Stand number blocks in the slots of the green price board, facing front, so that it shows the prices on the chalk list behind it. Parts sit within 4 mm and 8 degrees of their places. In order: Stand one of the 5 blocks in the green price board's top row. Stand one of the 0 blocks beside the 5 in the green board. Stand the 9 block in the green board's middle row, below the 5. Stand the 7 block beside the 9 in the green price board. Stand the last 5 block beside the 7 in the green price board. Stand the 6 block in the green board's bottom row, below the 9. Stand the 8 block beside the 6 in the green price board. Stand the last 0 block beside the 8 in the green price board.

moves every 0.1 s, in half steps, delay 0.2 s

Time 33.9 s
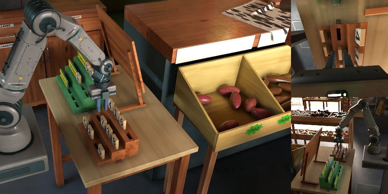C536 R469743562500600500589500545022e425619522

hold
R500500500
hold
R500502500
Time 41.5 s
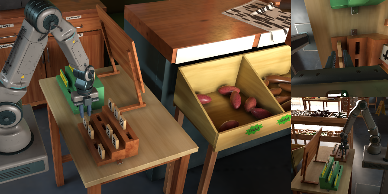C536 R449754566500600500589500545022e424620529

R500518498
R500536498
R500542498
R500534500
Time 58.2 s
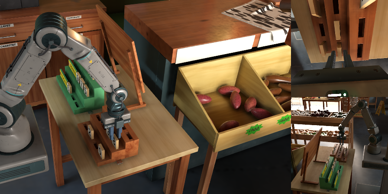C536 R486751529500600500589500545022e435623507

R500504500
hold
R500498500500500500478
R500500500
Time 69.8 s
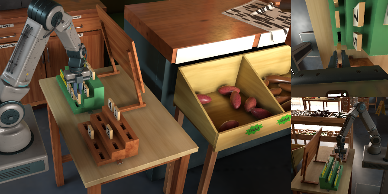C536 R435748600500600499589501545011e423622541

hold
hold
hold
hold
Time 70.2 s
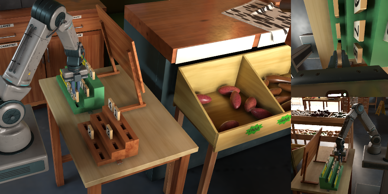C536 R432750605500600500589501545011e424625546

R500518502
R499534504
R502542502
R502536502
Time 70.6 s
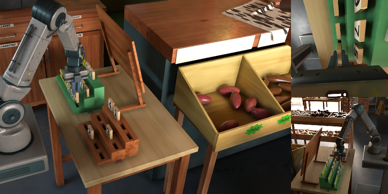C536 R432752605500600500589501545011e424626547

R500534498
R500530500
R500520500
hold
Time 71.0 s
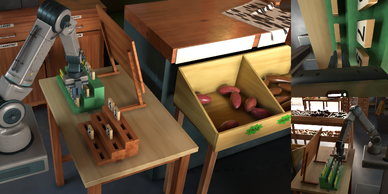C536 R432759605499600500589501545011e427630552

hold
hold
R500500500500500500511
hold
R500494500
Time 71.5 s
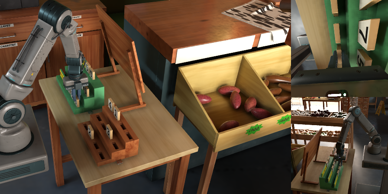C536 R432761605500600500589501545011e428631554

R500470500
R498440498
R488414486
R474404473500500500533
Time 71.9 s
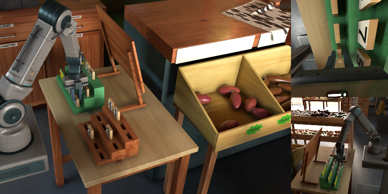C536 R432757605500600500589501545022e426628550

R453416456
R435436441500500500540
R430458436
R437474441
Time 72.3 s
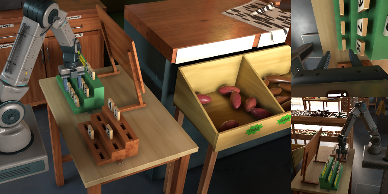C536 R428741600500600500589500545055e417620539

R460488463
hold
hold
hold
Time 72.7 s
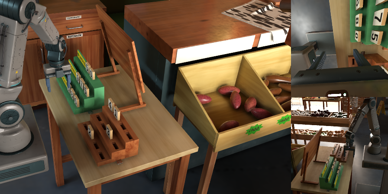C536 R415735589500600500589500545079e403613529

hold
hold
hold
hold
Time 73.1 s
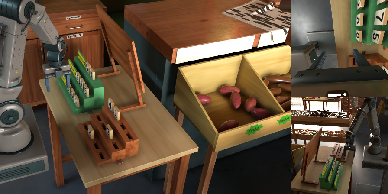C536 R415735589500600500589500545079e403613529

hold
hold
hold
hold
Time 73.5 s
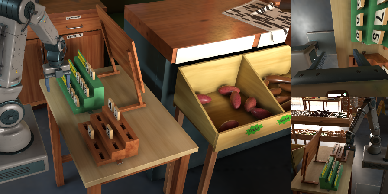C536 R415735589500600500589500545079e403613529

hold
hold
hold
hold
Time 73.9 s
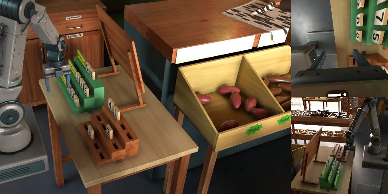C536 R415735589500600500589500545079e403613529

done
